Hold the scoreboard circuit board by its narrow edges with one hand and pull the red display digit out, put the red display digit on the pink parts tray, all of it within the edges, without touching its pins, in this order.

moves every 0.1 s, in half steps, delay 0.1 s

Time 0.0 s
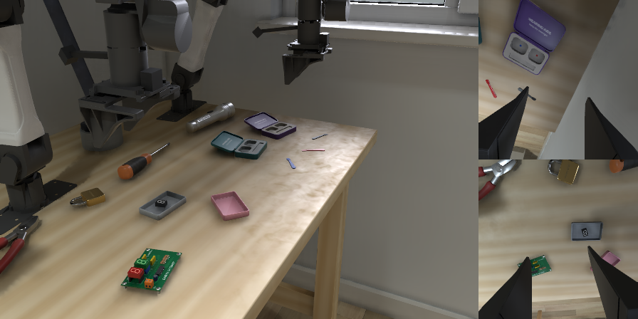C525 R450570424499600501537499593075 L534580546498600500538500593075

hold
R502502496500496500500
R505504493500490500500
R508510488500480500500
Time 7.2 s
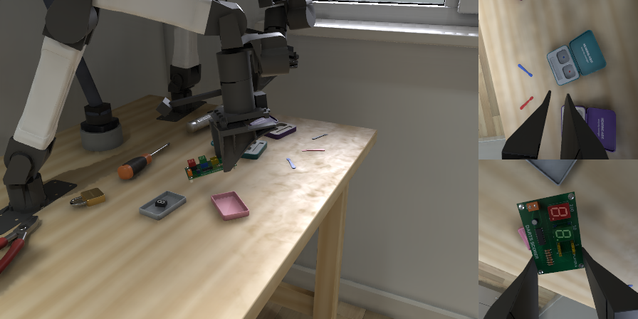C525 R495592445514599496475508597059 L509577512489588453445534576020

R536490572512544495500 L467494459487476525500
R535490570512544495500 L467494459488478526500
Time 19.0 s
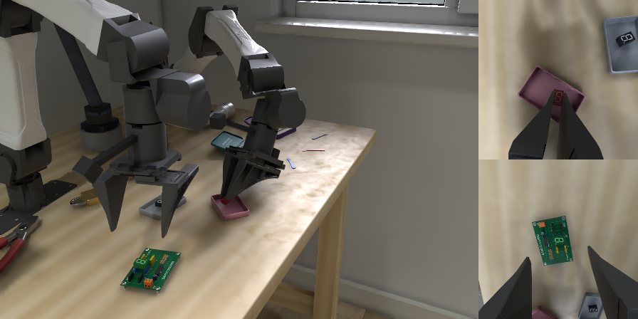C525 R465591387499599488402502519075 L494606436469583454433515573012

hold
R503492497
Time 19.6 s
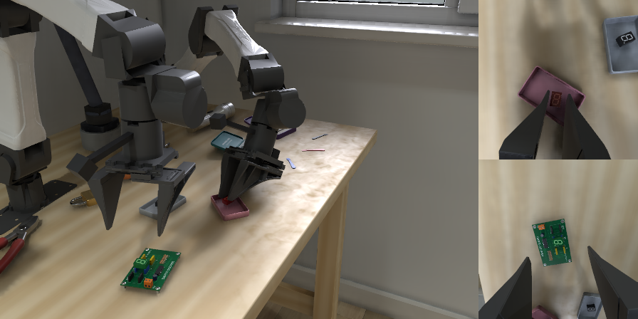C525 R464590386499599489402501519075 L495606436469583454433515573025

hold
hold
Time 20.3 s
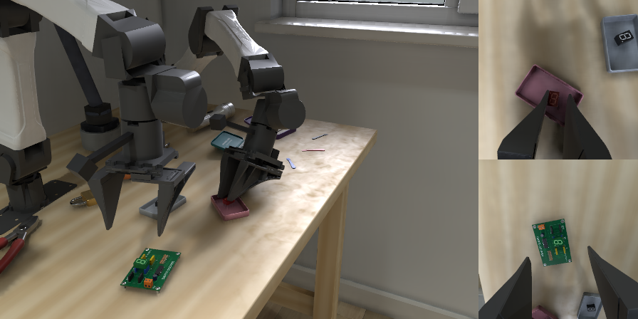C525 R464590386499599488402501519075 L494606437468584455433514573025

L517400522
L517406522
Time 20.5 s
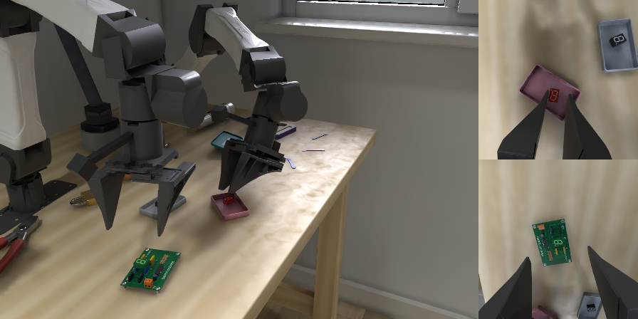C525 R464590386499599488402501519075 L495601438468584456433513573025

L514426519
L508454512
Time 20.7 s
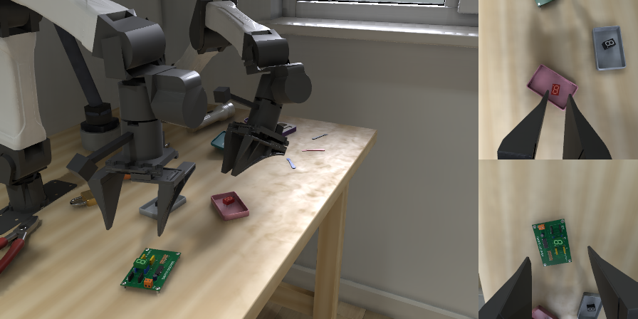C525 R464590386499599488402501519075 L497593440468584455433514573025

hold
hold
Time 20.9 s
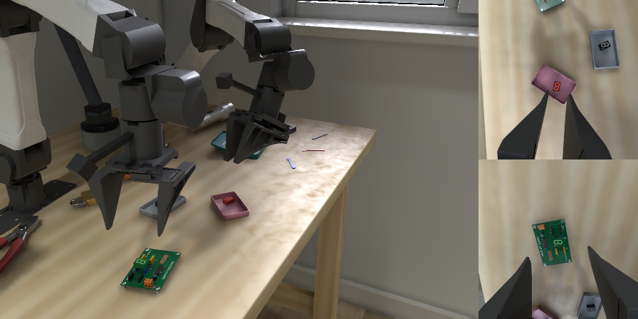C525 R464590386499599488402501519075 L498589441468584455433514573025

hold
hold
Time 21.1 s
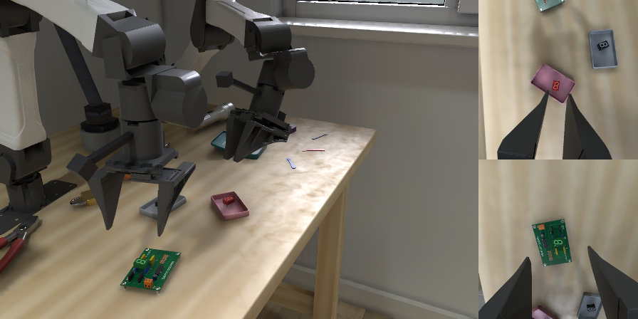C525 R464590386499599488402501519075 L497589442468584456433513573025

L503486500
hold
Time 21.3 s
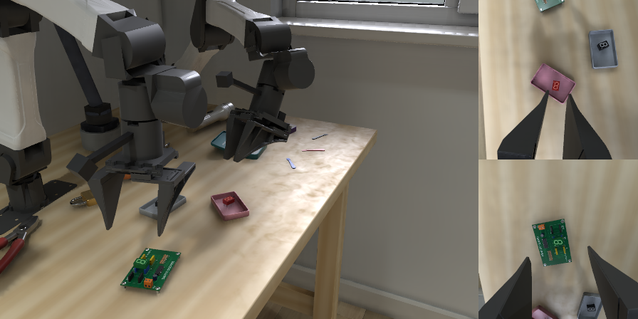C525 R464590386499599488402501519075 L497589442468584456433513573025

hold
hold
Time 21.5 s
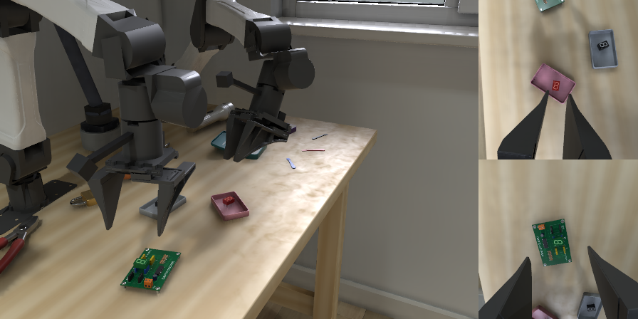C525 R464590386499599488402501519075 L498589442468584456433513573025

hold
hold
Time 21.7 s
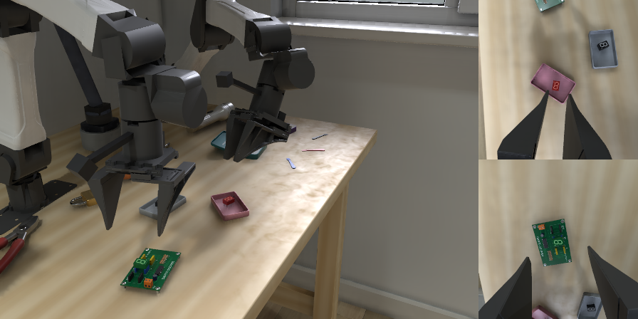C525 R464590386499599488402501519075 L498589442468584456433513573025

done
